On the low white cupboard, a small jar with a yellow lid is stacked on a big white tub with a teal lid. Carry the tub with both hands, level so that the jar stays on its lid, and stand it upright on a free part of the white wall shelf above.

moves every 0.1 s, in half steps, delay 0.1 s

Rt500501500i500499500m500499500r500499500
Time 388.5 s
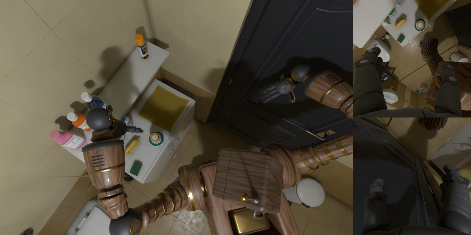C572 R628747363500600500402500478126t500425645i523574647m500574647r477574647e661662288 L432697298500600500598500522126t500576645i523426647m500426647r477426647e451664218

R497504500501496504500t500509500i500491500m500491500r500491500 L504502499501498494500
R494512499501488509500t500512500i500488500m500488500r500488500 L514504500504496488500
R490522500502480513500t500511500i500489500m500489500r500489500 L524508500504492478500
R486532500504474519500t500509499i500490499m500490499r500490499 L534512500504490468500
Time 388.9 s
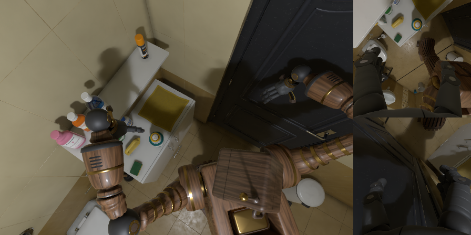C572 R627750363494600501405494470109t500435646i523562647m500562647r477562647e665665289 L435698298509600502596490525126t500576645i523426647m500426647r477426647e449666217

R477540499507466527500t500507499i500489499m500489499r500489499 L543512502503488459500
R470546499510458532500t500506500i500490500m500490500r500490500 L552508500501486450500
R464546498513456535500t500506500i500495500m500495500r500495500 L555504498501486446500
R460542496515456536500t500507500i500497500m500497500r500497500 L552500497497488443500
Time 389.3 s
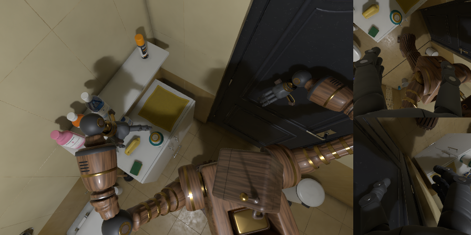C572 R620760363470595502421477443092t500442645i523552647m500552647r477552647e679679291 L447700298543590506584458534126t500576645i523426647m500426647r477426647e439675215

R457534494520458535500t500501500i500497500m500497500r500497500 L547496496494490443500
R452530495523460535500t500512501i500490500m500490500r500490500 L544494496491494443500
R449524494525462536500t500503499i500499500m500499500r500499500 L539494497488496445500
R448520493528464536500t500511500i500496500m500496500r500496500 L534494500485496444500
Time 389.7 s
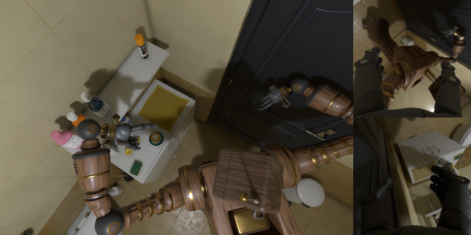C572 R611766362448585504446471421081t500447646i523546647m500546647r477546647e689693293 L456699297573568504561432541126t500576645i523426647m500426647r477426647e430686215

R448512493530466535500t500499499i500504500m500504500r500504500 L533494501483500446500
R448506493534468535500 L532498504481502445500
R447500491536470533500 L531500505479504446500
R449492490537474535500i500502500m500502500r500502500 L530502508479506449500
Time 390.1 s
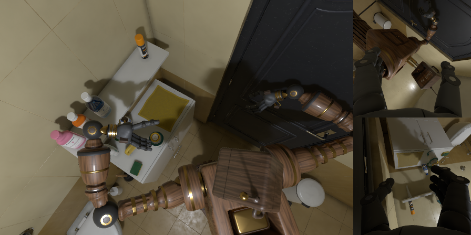C572 R597768360424564506479485403082t500449645i523549647m500549647r477549647e699720294 L465697298596528496526419553126t500576645i523426647m500426647r477426647e415712220

R458490493534480530500 L526502513480506458500
R469490498526486523500e503574500 L525502519482506468500
R480490499520490518500e500520500 L523502518487504475500e494520512
R480490497519490516500e500518500 L521502512488504476500e497514507
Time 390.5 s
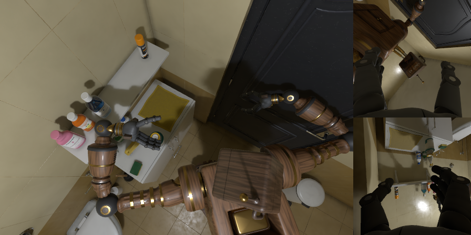C572 R589765360413548508493503400083t500448645i523549647m500549647r477549647e701737294 L470697301600501490507423563126t500576645i523426647m500426647r477426647e412724226

R478488493522490517500e498568501 L521500509488504476500
R473482492525490519500 L530496515485506472500
R469482495531490522500 L539494521482508468500
R472480498532490524500 L547490525480510468500
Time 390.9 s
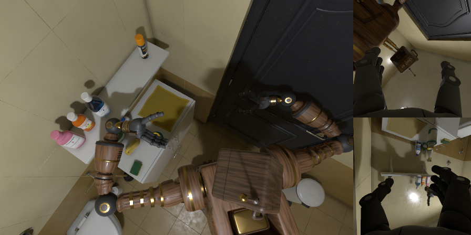C572 R583761358406533509499522403083t500448645i523550647m500550647r477550647e699752294 L476696304597479486495431572126t500576645i523426647m500426647r477426647e413714227

R472474498535490525500 L554480528480510465500e545366549
R470470499537490525500 L556470531479510461500
R469466498539492524500 L551458527479510461500
R470464496539494524500 L546448524481510459500
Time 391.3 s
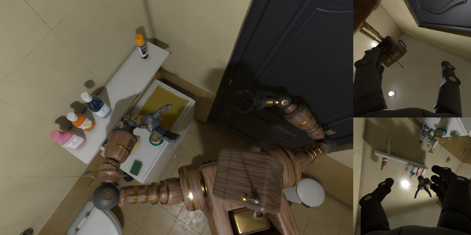C572 R576755358401513508499548412083t500448645i523550647m500550647r477550647e691775295 L488689310586451484484446583126t500576645i523426647m500426647r477426647e426685241

R470462496540494526500 L540438518482510457500
R472460498543494526500 L533426516482510454500e606404567
R473456500546496526500 L522416514483512451500
R470452502548498527500e410578525 L505410511483514448500
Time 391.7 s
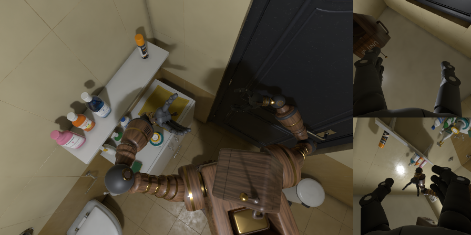C572 R570746358401491505490573432083t500448645i523550647m500550647r477550647e677794300 L495674315565425490474466591126t500576645i523426647m500426647r477426647e446666252

R464446498552498525500e393568529 L487404506488518442500
R457442498553498523500e377552531 L475406506495522435500
R455446502552498522500e368546539 L470416516501524428500e506476457
R453448509554498521500e363536553 L471424528506524422500e507482461
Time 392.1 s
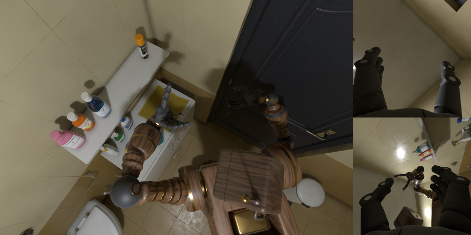C572 R562733358404473496476591465083t500448645i523550647m500550647r477550647e651807307 L486653314539408506474495596126t500576645i523426647m500426647r477426647e450659242

R450448513554496518500e359526568 L475430537511524419500e508482470
R446446511553494516500e360514579 L477438541514522416500e507482478
R442444504552494515500e364506589 L481444538516518412500e506482484
R432442501552494512500e364496599 L482448540517514407500e506480488
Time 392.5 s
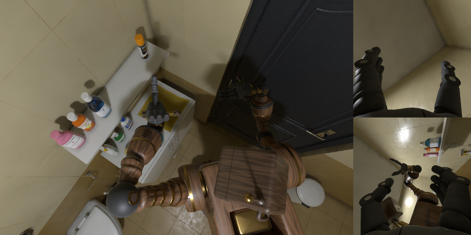C572 R552722360408466480466594498083t500448645i523550647m500550647r477550647e628805313 L474642317513402516487515598126t500576645i523426647m500426647r477426647e451653238

R422438501554490511500e360486611 L484448546518512401500e505482494
R414434500555488508500e359474619 L490450556516508398500e503484500
R410432498553486506500e369466622 L501450563513504393500e502486503
R408430494553484506500 L511448568507502389500
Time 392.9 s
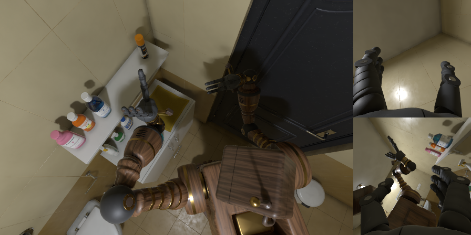C572 R531707360414473456456583535083t500448645i523550647m500550647r477550647e594782325 L458634321482405526514524596126t500576645i523426647m500426647r477426647e451641237

R407426490553482506500e391450619 L521442568501498384500e508488487
R406422485555482508500e404442617 L532436566494494377500e521488426
R408418477556482510500e419434611 L539444541503478373500e508490473
R411420482551484510500e440436602 L539456531500464365500e503502493
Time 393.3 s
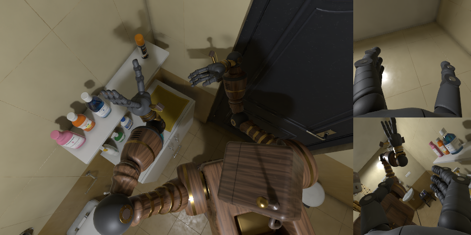C572 R511690356423490437444559558083t500448645i523550647m500550647r477550647e574753333 L452627328470416544543529585126t500576645i523426647m500426647r477426647e452631232

R415426494545488512500e459434590 L536458526491458352500e505518479
R427430498540492516500e480436575 L538452512485456337500e508520473
R442430497535496519500e497434561 L542448487474446328500
R448432500531500520500e511426546 L542446470467442315500
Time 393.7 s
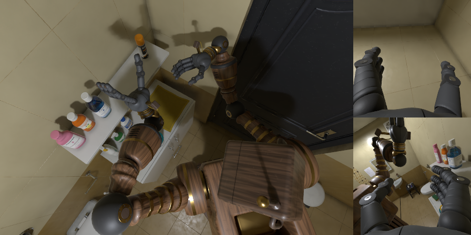C572 R495676356428503430435533568083t500448645i523550647m500550647r477550647e566731338 L452625330470416546556524580126t500576645i523426647m500426647r477426647e453631231

R450436506529504521500e520416528 L542446463462440301500
R458444513528506522500e530410511 L541448454455438287500
R464450515523510523500e538404495 L540448445449438276500
R476460515519512521500e544414483 L544446437448438267500
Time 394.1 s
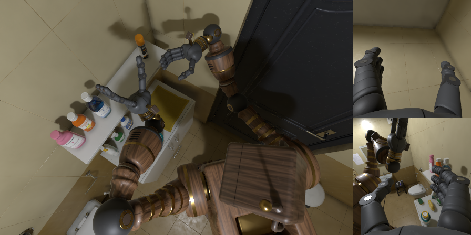C572 R487665357427506431432510573083t500448645i523550647m500550647r477550647e564717340 L453624328471415544561520577126t500576645i523426647m500426647r477426647e453631229

R490472507514512517500e548428474 L547446432443438261500
R501486502e547444469
Re546454468
R503502498498506504500e546456468
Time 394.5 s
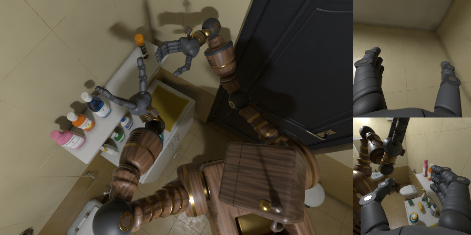C572 R484659359425507435434497575083t500448645i523550647m500550647r477550647e564708341 L454624326471415543564516575126t500576645i523426647m500426647r477426647e453631228

Re546456468
Re546454468
R500502497e545454466
Re545454466
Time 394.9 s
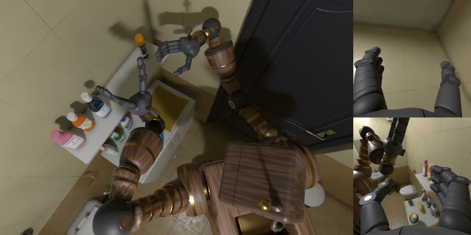C572 R484659360424507435435498576083t500448645i523550647m500550647r477550647e564709341 L453624326471415543564516575126t500576645i523426647m500426647r477426647e453631228

R502498499500500500500 L502498499500500500500
hold
hold
hold
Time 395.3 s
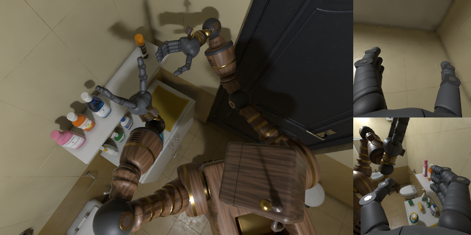C572 R484659360424507435435498576083t500448645i523550647m500550647r477550647e564709341 L453624326471415543564517575126t500576645i523426647m500426647r477426647e453631228

hold
hold
L503498498
L507496500500500503500
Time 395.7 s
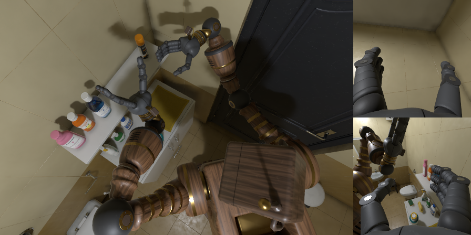C572 R484659360424507435435498576083t500448645i523550647m500550647r477550647e564709341 L453624327471415543564517575126t500576645i523426647m500426647r477426647e453631228

R502500499 L510494503497498507500
L512492506495496511500
R499494498 L515486504495496513500
R499494496 L520484503496496518500
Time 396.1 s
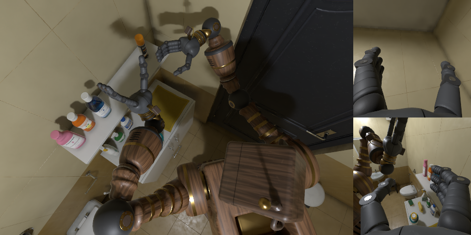C572 R484659360425507435434498575083t500448645i523550647m500550647r477550647e564708341 L456622328476414545561524576126t500576645i523426647m500426647r477426647e453631227

R502496496 L525484507493494522500
L529486514491494526500
L536484516491492529500
L539484517491490533500
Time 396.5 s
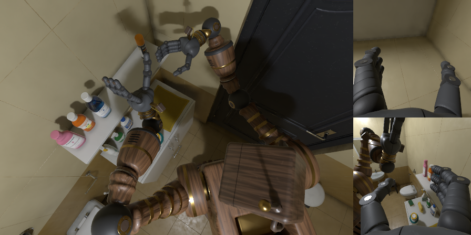C572 R484659360424507435435498576083t500448645i523550647m500550647r477550647e564708341 L462618330490414549551538577126t500576645i523426647m500426647r477426647e453632226

L543486516492488537500
L545488512493486542500
L549486507496482547500
R499502496 L552494512497480548500
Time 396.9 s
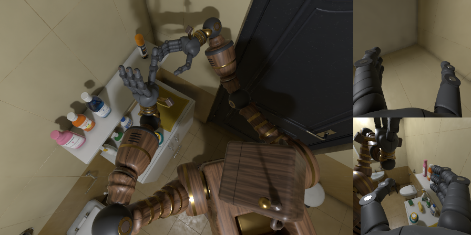C572 R484659360424507435435498576083t500448645i523550647m500550647r477550647e564708341 L473616334511416553527554580126t500576645i523426647m500426647r477426647e453632224

L554500518497478554500
R499498506 L550500519498476560500
L546502516502474562500
L544508513505470565500
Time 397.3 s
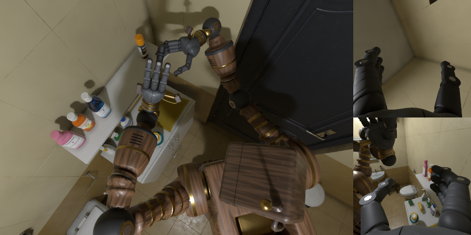C572 R484659360424507435435498576083t500448645i523550647m500550647r477550647e564708341 L485616338535426558487557581126t500576645i523426647m500426647r477426647e453632223

L544514510508468570500
R504502495 L545522512513468574500
L539528517515466577500
L527530520517464579500
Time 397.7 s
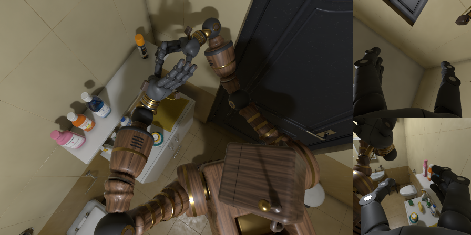C572 R484659359424507435435497576083t500448645i523550647m500550647r477550647e564709341 L494621341555446564441529575126t500576645i523426647m500426647r477426647e455632221

L512532521519464582500
L498530521524464586500
L485528520526462589500
L475526520528462591500
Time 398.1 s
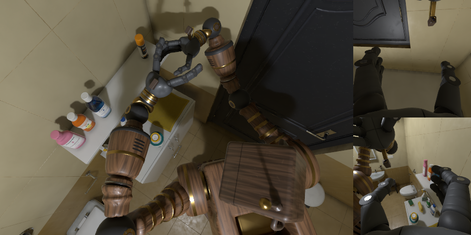C572 R484659360424507435435498576083t500448645i523550647m500550647r477550647e564709341 L495628346562470572422478559126t500576645i523426647m500426647r477426647e455632219

L466522521530462591500
L456518524530462594500
L440514526528460598500
L425510526525458598500
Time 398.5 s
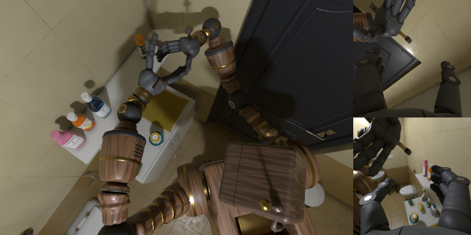C572 R484659360424507435435498576083t500448645i523550647m500550647r477550647e564709341 L484634352549496587455413522126t500576645i523426647m500426647r477426647e455633215

L416508523523458594500
L409500518520456591500
L405484511519456589500
L405468504518456591500
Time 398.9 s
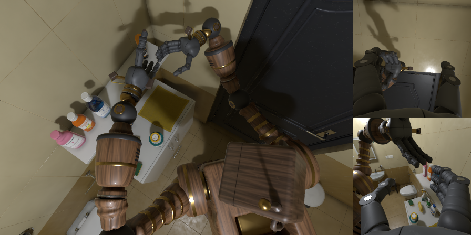C572 R484659360424507435435498576083t500448645i523550647m500550647r477550647e564709341 L466634356522505597512401502126t500576645i523426647m500426647r477426647e455634214

L407454497518454588500
L409442486518454585500
R500498497 L415436480516454582500
R500494500 L420434481514454578500
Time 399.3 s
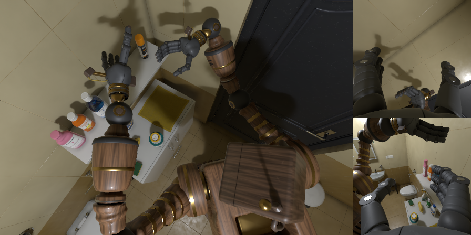C572 R484659359424507435435498576083t500448645i523550647m500550647r477550647e564709341 L442622354484491598575434506126t500576645i523426647m500426647r477426647e455635212

L428438485510454574500
L439446487510456569500
L451448483509456565500
R502500499 L461444476508456560500
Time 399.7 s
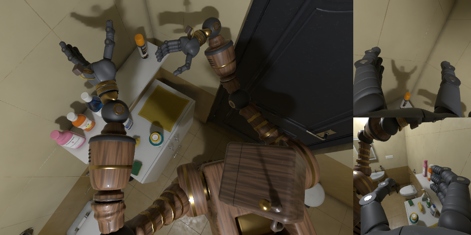C572 R484659360424507435435498576083t500448645i523550647m500550647r477550647e564708341 L428608351463469588593480532126t500576645i523426647m500426647r477426647e455634214

L469442470509458557500
R499504496 L481448469510462552500
L488452469510464549500
L494454470511464546500
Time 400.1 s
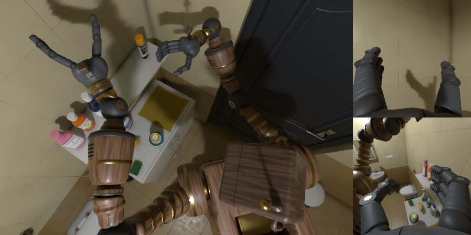C572 R484659360424507435435498576083t500448645i523550647m500550647r477550647e564709341 L423596344456447572580513558126t500576645i523426647m500426647r477426647e454633217

R501500502 L499456471512468541500
L506460474511470536500
L510462473510472535500
R502498499 L512466475509476530500
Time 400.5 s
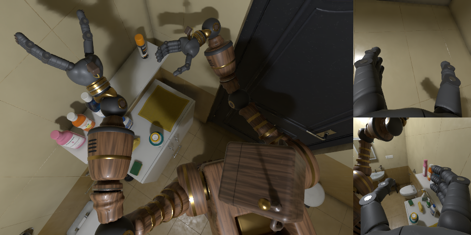C572 R484660360424507435435498576083t500448645i523550647m500550647r477550647e564709341 L423587338459429558558529576126t500576645i523426647m500426647r477426647e454633219

R502492496 L512468472510480527500
R501496494 L513476474509480523500
R498496497 L508478477508482519500
L507482485507486517500
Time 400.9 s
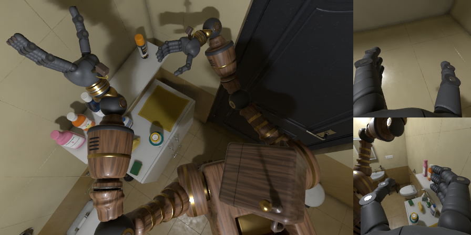C572 R484659359424507435435498576083t500448645i523550647m500550647r477550647e564708341 L426581332465419547540532586126t500576645i523426647m500426647r477426647e454632220

L507488493505490514500
L507494493504492509500
L506494491
L505496494502498503500
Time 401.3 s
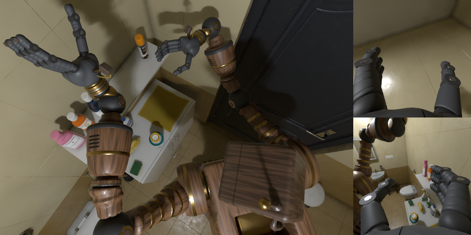C572 R484659360424507435435498576083t500448645i523550647m500550647r477550647e564708341 L427579331468415542532532589126t500576645i523426647m500426647r477426647e454633221

hold
R502504499 L503502500
hold
L500502503
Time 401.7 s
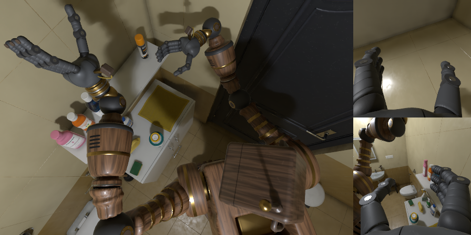C572 R484659360424507435435498576083t500448645i523550647m500550647r477550647e564709341 L428579331469415542531532589126t500576645i523426647m500426647r477426647e454632221

hold
hold
L502494489
R502494496 L501490492
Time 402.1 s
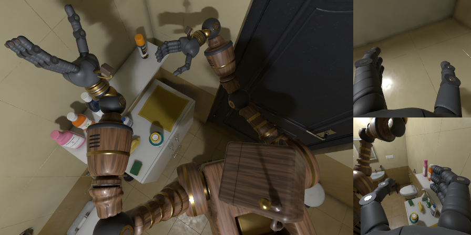C572 R484659360425507435434498575083t500448645i523550647m500550647r477550647e564709341 L427579330469415542531532589126t500576645i523426647m500426647r477426647e454632221

R501494502
hold
hold
L507484483503508500500
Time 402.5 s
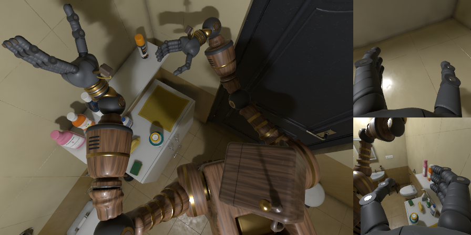C572 R484659360424507435435498576083t500448645i523550647m500550647r477550647e564708341 L427578330469415542532532589126t500576645i523426647m500426647r477426647e454632220

L513472459506516501500
L515470435510524503500
R500504493 L517478420513530505500
R498504494 L511488426515534507500
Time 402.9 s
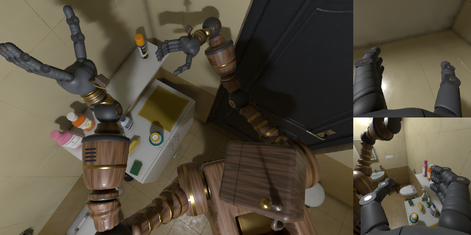C572 R484659360424507435435498576083t500448645i523550647m500550647r477550647e564708341 L431573318478411540546527585126t500576645i523426647m500426647r477426647e448640210

L504496443515534507500
L498508460515534507500
L495518472516534506500
L491528480516534506500
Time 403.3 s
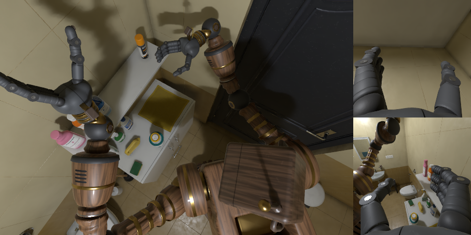C572 R484660360424507435435498576083t500448645i523550647m500550647r477550647e564709341 L431574308491406534566520573126t500576645i523426647m500426647r477426647e435655207

R503494498 L491530480517534507500
R502498496 L485542482518532504500
R498496497 L479548488518532504500
L478556496518532504500
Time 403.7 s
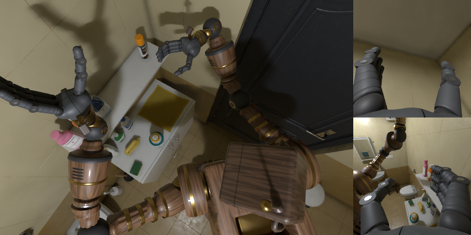C572 R485659359424507435435498576083t500448645i523550647m500550647r477550647e564708341 L429581305501403524580515559126t500576645i523426647m500426647r477426647e424668211

L478562501518532504500
L481568501520534503500
L486568500520532503500
L492566499517530503500
